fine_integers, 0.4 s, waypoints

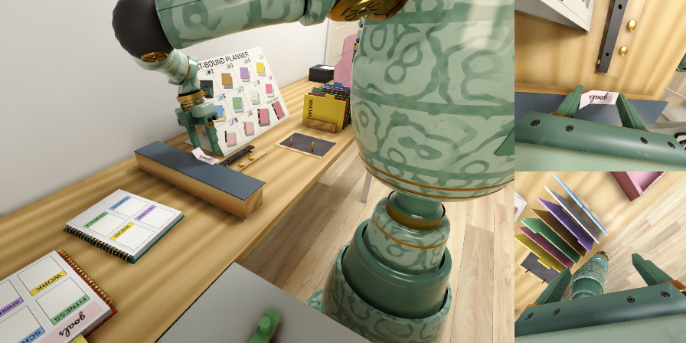R 465 -232 998, 0 0 -100, 0 -100 0, 110. L 367 412 865, -22 -13 -97, -84 -47 25, 62. Base. Camera -336 580 1232, 77 -35 -53, -42 -91 -1
46542,-23187,99776,31410,-17,-19,11000,36713,41162,86514,25152,-14694,-1802,6172,0,0,0

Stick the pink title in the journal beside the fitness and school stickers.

46546,-23185,99767,31412,-17,-11,11000,36643,41074,86629,25127,-14695,-1806,6154,-7,-17,-3
